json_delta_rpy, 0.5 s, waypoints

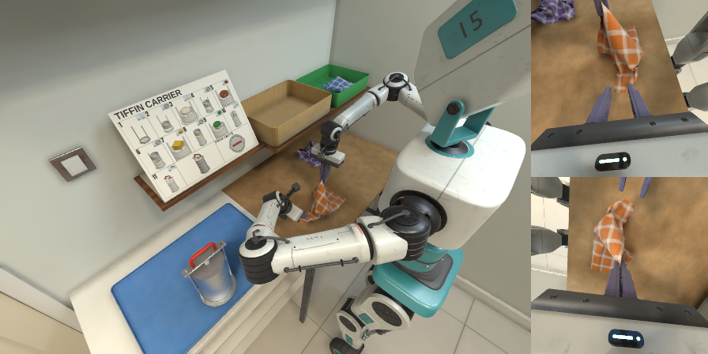R 427 -67 132, 0 0 -100, 100 9 0, 3. L 416 107 68, 0 -60 -80, -100 0 0, 39. Base. Camera 30 641 900, 54 -49 -69, -70 -71 -5

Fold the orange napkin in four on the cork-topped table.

{"right": {"position": {"x": -0.5, "y": 0.5, "z": -0.6}, "rotation": {"roll": 0.0, "pitch": 0.0, "yaw": -0.1}, "grip": 0.03}, "left": {"position": {"x": 10.0, "y": -32.5, "z": -50.0}, "rotation": {"roll": -2.9, "pitch": 0.0, "yaw": 0.0}}, "base": {"forward": -0.6, "left": 0.0, "turn_left": 0.0}}
